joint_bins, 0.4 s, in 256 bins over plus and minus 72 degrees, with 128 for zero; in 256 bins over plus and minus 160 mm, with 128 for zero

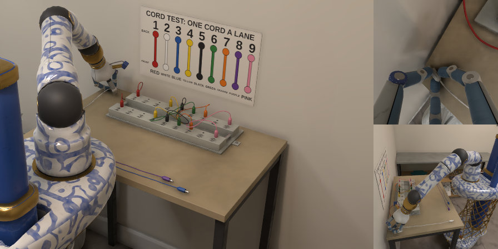R joints -42 68 -22 63 4 25 -143, 702 298 15, 52 -1 -86, -86 3 -52, 12, tips 0 -15 146, 12 6 145, -12 6 145. Torso joints 528. Base. Camera -867 -802 940, 78 39 -49, 47 -88 5

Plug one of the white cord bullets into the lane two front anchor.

128 124 128 130 127 130 127 0 128 128 128 127 128 128 128 128 128 128 128 128 128
